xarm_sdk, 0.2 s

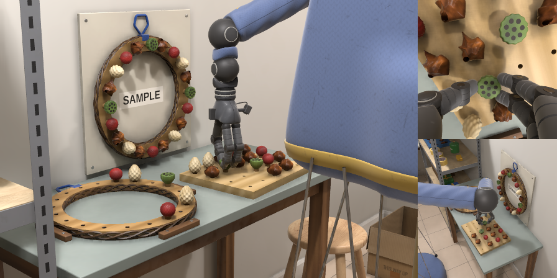R 648 -251 60, -2 1 -100, -92 40 3, 26, tips 0 -25 176, 15 24 178, -15 24 178. Base. Camera -429 1027 546, 65 -72 -25, -75 -67 0
arm.set_servo_cartesian([648.4, -250.9, 60.1, 178.5, 0.1, -113.6])
arm.set_gripper_position(146)
arm.move_thumb(0.0, -24.7, 176.0)
arm.move_index(15.2, 24.2, 177.8)
arm.move_middle(-15.2, 23.6, 178.0)
base.move(0.0, 0.0, 0.0)

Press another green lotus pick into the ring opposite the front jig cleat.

arm.set_servo_cartesian([648.4, -251.0, 62.5, 178.5, 0.2, -113.6])
arm.set_gripper_position(61)
arm.move_thumb(0.0, -2.8, 167.3)
arm.move_index(15.2, 6.3, 171.9)
arm.move_middle(-15.2, 6.1, 172.0)
